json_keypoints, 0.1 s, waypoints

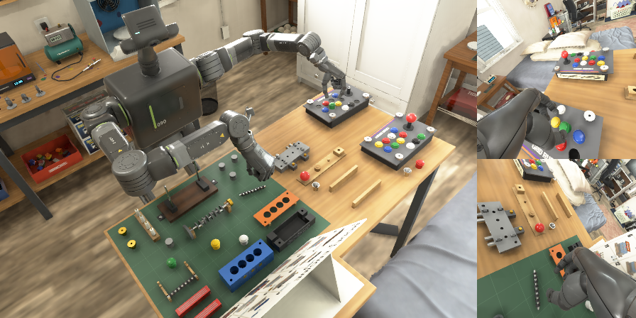R 474 85 897, -21 -12 -97, 84 48 -24, 19, tips 14 23 124, 15 71 126, 6 43 74, -10 41 66, -22 39 60. L 374 578 906, 17 -20 -96, -74 -67 0, 20, tips 14 -23 125, 15 -70 125, 7 -44 74, -9 -40 66, -22 -39 59. Base. Camera 1076 -390 1735, -59 40 -70, 64 77 -10
{"right": {"points": [498.6, 99.8, 1013.1, 457.4, 75.7, 901.3, 490.1, 94.4, 891.9], "thumb": [14.4, 23.3, 123.8], "index": [15.2, 71.0, 125.5], "middle": [6.5, 43.3, 73.8], "ring": [-9.7, 40.6, 65.6], "little": [-21.6, 39.1, 59.6]}, "left": {"points": [353.1, 602.0, 1021.6, 359.3, 564.9, 905.9, 388.7, 591.3, 905.8], "thumb": [14.5, -22.7, 124.6], "index": [15.1, -70.3, 125.3], "middle": [6.7, -44.0, 73.9], "ring": [-9.5, -40.0, 65.8], "little": [-21.6, -39.2, 59.3]}, "base": [0.0, 0.0, 0.000]}

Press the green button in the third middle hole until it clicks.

{"right": {"points": [498.6, 100.3, 1013.0, 458.0, 76.5, 901.0, 490.6, 95.2, 891.8], "thumb": [14.6, 23.9, 123.9], "index": [15.0, 71.3, 126.5], "middle": [6.4, 43.3, 73.9], "ring": [-9.8, 40.4, 65.1], "little": [-21.8, 40.2, 58.2]}, "left": {"points": [354.1, 601.9, 996.8, 359.2, 565.1, 881.0, 388.8, 591.2, 880.7], "thumb": [14.6, -22.7, 124.6], "index": [15.0, -70.9, 125.7], "middle": [6.6, -44.1, 73.6], "ring": [-9.4, -40.0, 65.9], "little": [-21.5, -39.3, 59.3]}, "base": [0.3, -1.0, 0.000]}
